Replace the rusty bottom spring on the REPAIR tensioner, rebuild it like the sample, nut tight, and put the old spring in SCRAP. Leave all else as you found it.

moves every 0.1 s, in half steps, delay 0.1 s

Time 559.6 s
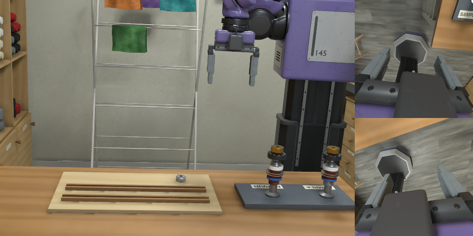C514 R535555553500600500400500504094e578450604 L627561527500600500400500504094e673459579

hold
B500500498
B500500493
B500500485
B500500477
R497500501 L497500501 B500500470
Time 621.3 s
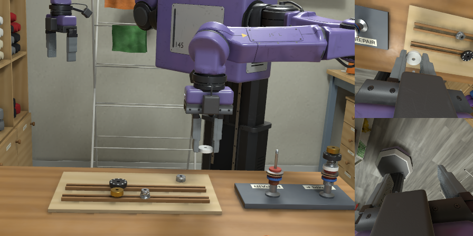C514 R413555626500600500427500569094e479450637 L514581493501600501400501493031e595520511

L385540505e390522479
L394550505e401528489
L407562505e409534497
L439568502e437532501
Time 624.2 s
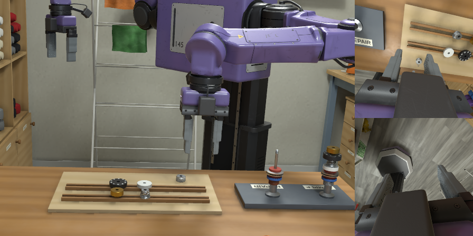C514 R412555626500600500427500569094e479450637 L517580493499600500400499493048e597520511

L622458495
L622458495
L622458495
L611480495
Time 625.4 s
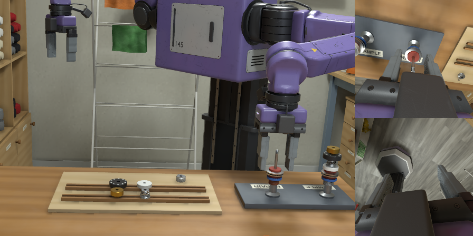C514 R412555626500600500427500569094e479450637 L554588491500600500400500493048e626518533

L500500500
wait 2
L499500502500500500460
L499500502500500500460
L502500501500500500469
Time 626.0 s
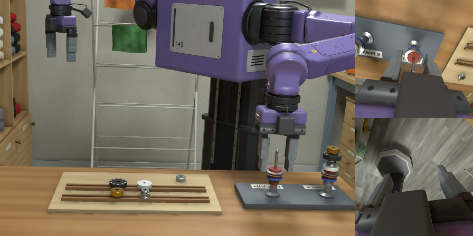C514 R413555626500600500427500569094e479450637 L554589491500600500400500493031e626519533

L500500500
L500486500
L500462500
L500436500
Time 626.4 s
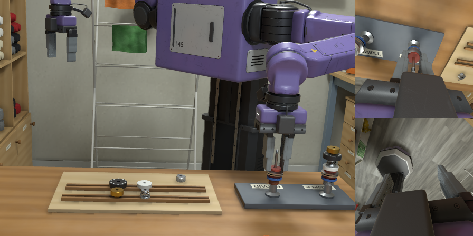C514 R413555626500600500427500569094e479450637 L554587491500600500400500493025e626519533

L500418500
L485422499
L457444493
L426478487
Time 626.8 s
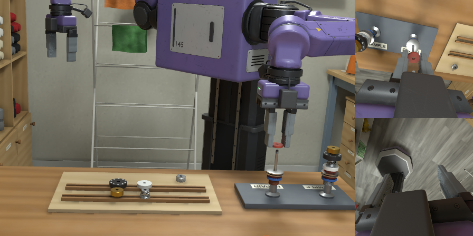C514 R413555626500600500427500569094e479450637 L553574491500600500400500493025e626518534

L405512482
L395532479
L392542480
Re500500500 L393544483e413514441
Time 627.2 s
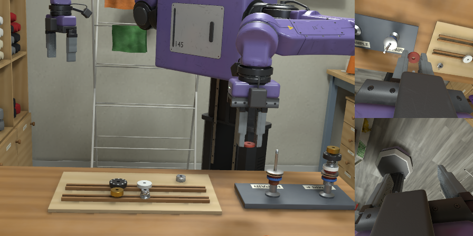C514 R412555626500600500427500569094e479450637 L536576488501600501400501493025e615518522

L393544483e408518448
L391544482e402522454
L390544479e399522461
L398552481
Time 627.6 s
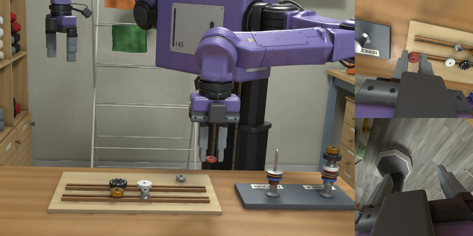C514 R413555626500600500427500569094e479450637 L517583485501600501400501493025e598520512

L408562483
L431570487
L461570493
L486560498
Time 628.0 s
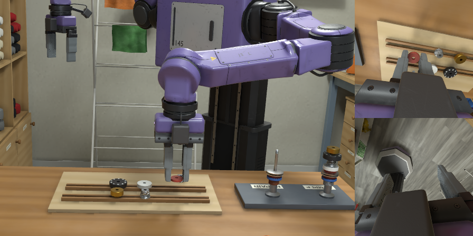C514 R412555626500600500427500569094e479449637 L501594482501600501400501493025e581525507

L498544499
L500526500
hold
hold
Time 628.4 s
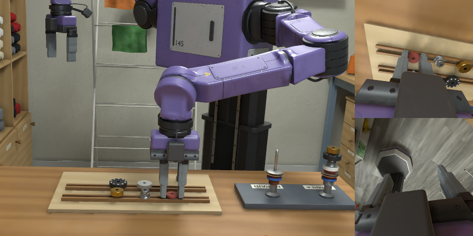C514 R413555626500600500427500569094e479449637 L500602482500600500400500493025e578528507

hold
hold
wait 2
L500500500500500500523
hold
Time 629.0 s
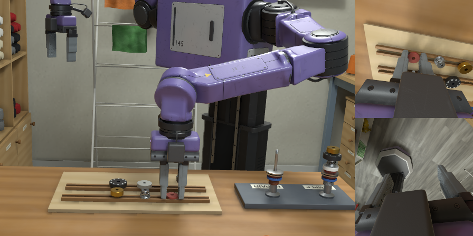C514 R413555626500600500427500569094e479449637 L500602482500600500400500493025e578528507

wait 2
L500498500
L500496500
L500482500
L502460501e513488500
